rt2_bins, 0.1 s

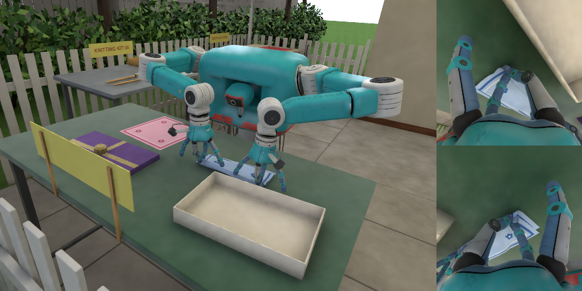R 450 53 827, -1 4 -100, -100 -10 0, 0, tips 0 -2 124, 75 0 122, 0 10 124, -79 0 121. L 442 265 824, -1 -4 -100, 99 11 -1, 0, tips 0 6 124, 75 0 122, 0 -6 124, -76 0 122. Base. Camera 1113 539 1284, -76 -48 -44, -55 83 5

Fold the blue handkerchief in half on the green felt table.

0 130 128 126 128 129 128 255 128 128 128 128 128 128 128 128 128 128 128 128 130 128 126 128 128 128 254 128 128 128 128 128 128 128 128 128 128 128 128 128 128 128
